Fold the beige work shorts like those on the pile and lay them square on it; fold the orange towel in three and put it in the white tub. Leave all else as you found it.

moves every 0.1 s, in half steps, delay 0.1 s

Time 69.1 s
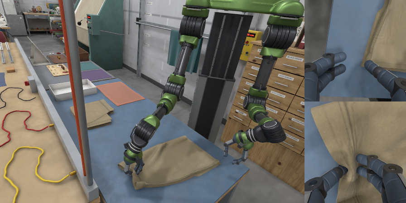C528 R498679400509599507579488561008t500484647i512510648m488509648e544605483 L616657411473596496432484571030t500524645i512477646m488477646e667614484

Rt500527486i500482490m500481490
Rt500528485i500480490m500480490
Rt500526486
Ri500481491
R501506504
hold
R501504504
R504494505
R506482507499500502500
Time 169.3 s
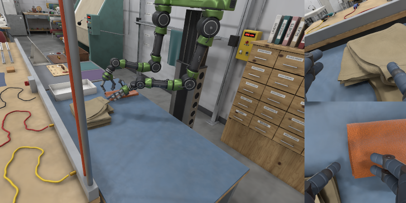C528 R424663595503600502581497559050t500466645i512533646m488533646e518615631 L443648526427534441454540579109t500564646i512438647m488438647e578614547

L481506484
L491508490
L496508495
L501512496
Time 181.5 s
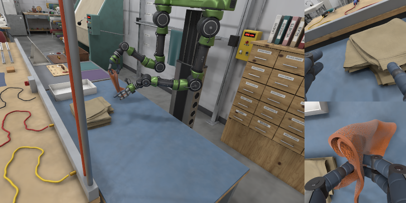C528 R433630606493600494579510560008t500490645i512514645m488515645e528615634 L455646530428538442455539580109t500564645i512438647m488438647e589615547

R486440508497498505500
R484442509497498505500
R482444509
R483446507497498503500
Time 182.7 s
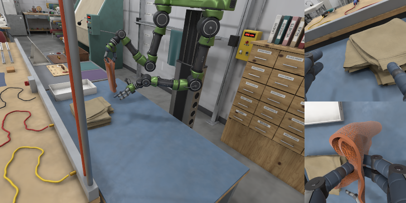C528 R424608609490599491578514561008t500490645i512514645m488515645e508614631 L455646530428538442455539580109t500564645i512438647m488438647e589615547

R484470502
R486472502
R484476502501500502500
R486478502
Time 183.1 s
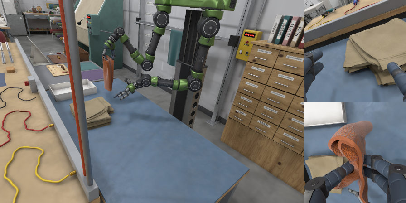C528 R421603609490599491578514561008t500490645i512514645m488515645e502612631 L455646530428538442455539580109t500564645i512438647m488438647e589615547

R484480500
R485484500
R489488499
hold
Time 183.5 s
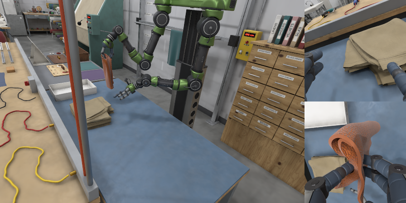C528 R419601610489599491578514561008t500490645i512514645m488515645e497611630 L455646530428538442455539580109t500564645i512438647m488438647e589615547

R502496499
hold
hold
hold
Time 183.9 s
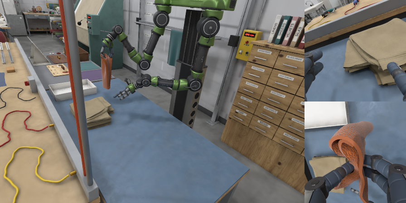C528 R418600609489599491578514561008t500490645i512514645m488515645e496611630 L455646530428538442455539580109t500564645i512438647m488438647e590615547

hold
R506498498
hold
hold
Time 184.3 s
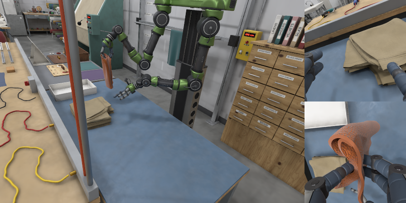C528 R418600609489599491578514561008t500490645i512514645m488515645e496611630 L455646530428538442455539580109t500564645i512438647m488438647e590615547

R504496499
hold
hold
hold
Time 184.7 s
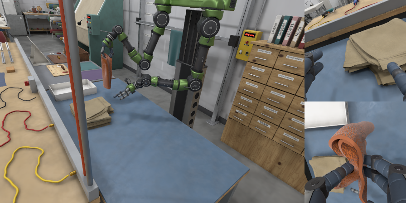C528 R418600609489599491578514561008t500490645i512514645m488515645e496611630 L455646530428538442455539580109t500564645i512438647m488438647e589615547

hold
hold
B504495500
B511486500
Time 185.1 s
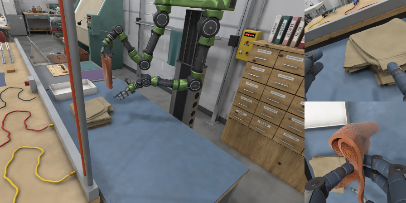C528 R418600609489599491578514561008t500490645i512514645m488515645e496611630 L455646530428538442455539580109t500564645i512438647m488438647e589615547

B519476500
B527467500
B533459500
B537454501
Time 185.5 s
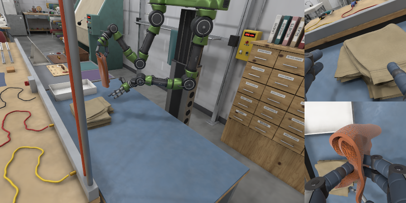C528 R405600612489599491578514561008t500490645i512514645m488515645e484611633 L441645533428537442455539580109t500564645i512438647m488438647e578615549

B538452501
B538453500
B536455500
B532460500
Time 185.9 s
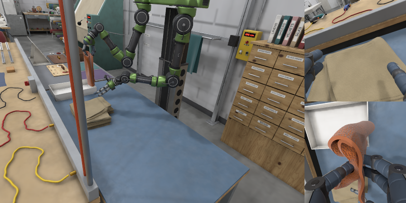C528 R377601618489599491578514561008t500490645i512514645m488515645e458611638 L413646539428538442455539580109t500564645i512438647m488438647e552615555

B526467500
B519475500
B512485500
hold
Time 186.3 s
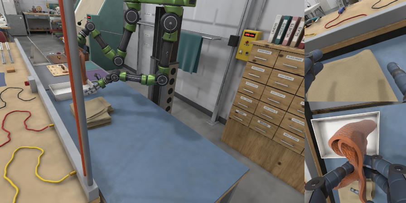C528 R360601622490599491578514561008t500490645i512514645m488515645e440611642 L397646543428538441455539580109t500564645i512438647m488438647e533615559

hold
B500500500
hold
hold
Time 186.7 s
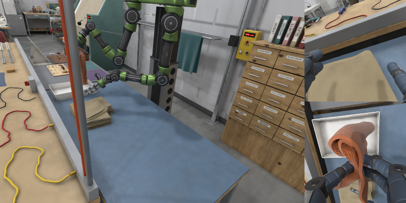C528 R361599621489599491578514561008t500490645i512514645m488515645e438611643 L398645542428537442455539580109t500564645i512438647m488438647e532615560

hold
hold
hold
hold
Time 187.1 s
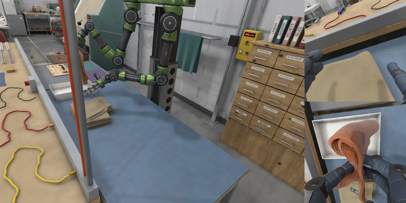C528 R359601622489599491578514561008t500490645i512514645m488515645e438611643 L396646543428538442455539580109t500564645i512438647m488438647e531615560

hold
hold
hold
hold
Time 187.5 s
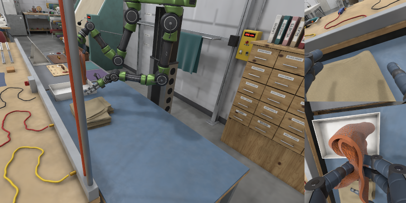C528 R360600622489599491578514561008t500490645i512514645m488515645e438611643 L397646543428538442455539580109t500564645i512438647m488438647e531615560

hold
hold
hold
hold
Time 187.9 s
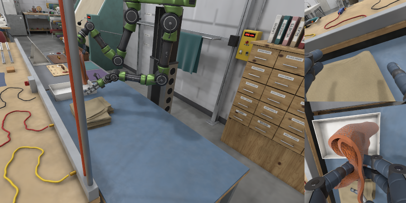C528 R360600622489599491578514561008t500490645i512514645m488515645e438611643 L396646543428538442455539580109t500564645i512438647m488438647e531615560

hold
hold
hold
hold
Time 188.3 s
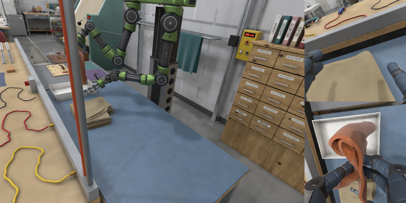C528 R360600622489599491578514561008t500490645i512514645m488515645e438611643 L396646543428538442455539580109t500564645i512438647m488438647e531615560

hold
hold
hold
hold
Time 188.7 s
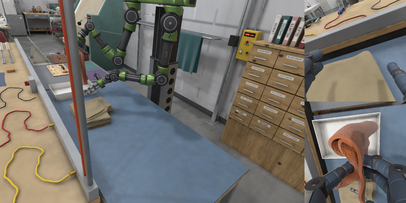C528 R360600622489599491578514561008t500490645i512514645m488515645e438611643 L396646543428538442455539580109t500564645i512438647m488438647e531615560

hold
hold
hold
hold
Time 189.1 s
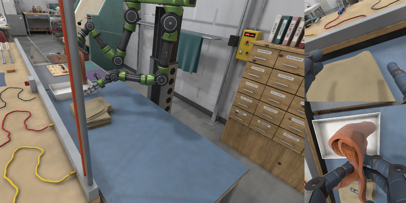C528 R360600622489599491578514561008t500490645i512514645m488515645e438611643 L396646543428538442455539580109t500564645i512438647m488438647e531615560

hold
hold
hold
hold
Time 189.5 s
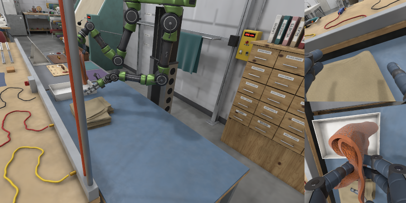C528 R360600622489599491578514561008t500490645i512514645m488515645e438611643 L396646543428538442455539580109t500564645i512438647m488438647e531615560

hold
hold
hold
hold
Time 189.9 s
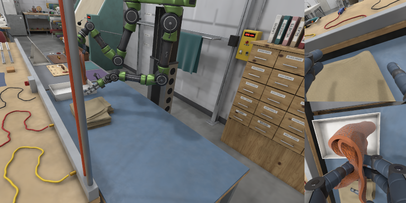C528 R360600622489599491578514561008t500490645i512514645m488515645e438611643 L396646543428538442455539580109t500564645i512438647m488438647e531615560

hold
hold
hold
hold
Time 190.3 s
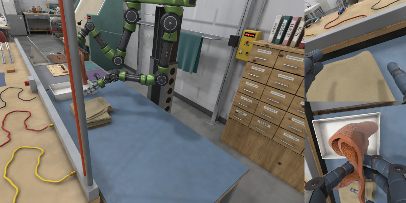C528 R360600622489599491578514561008t500490645i512514645m488515645e438611643 L396646543428538442455539580109t500564645i512438647m488438647e531615560

hold
hold
hold
hold
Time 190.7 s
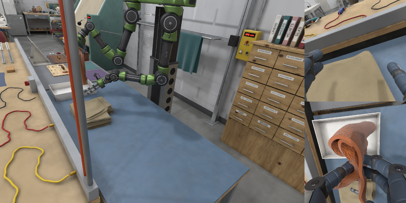C528 R360600622489599491578514561008t500490645i512514645m488515645e438611643 L396646543428538442455539580109t500564645i512438647m488438647e531615560

hold
hold
hold
hold
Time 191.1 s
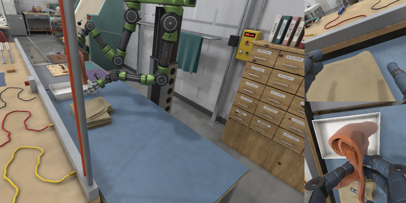C528 R360600622489599491578514561008t500490645i512514645m488515645e438611643 L396646543428538442455539580109t500564645i512438647m488438647e531615560

hold
hold
hold
R504510501
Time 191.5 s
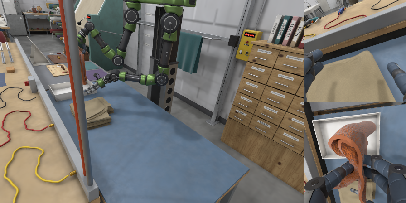C528 R360600622489599491578514561008t500490645i512514645m488515645e438611643 L396646543428538442455539580109t500564645i512438647m488438647e531615560

R504522501
R504532501
R504534501
R504534501
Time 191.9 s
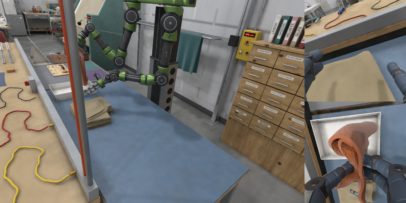C528 R360604622489599491578514561008t500490645i512514645m488515645e440612643 L396646543428538442455539580109t500564645i512438647m488438647e531615560

R504534501
R504532501
R504532501
R507530502
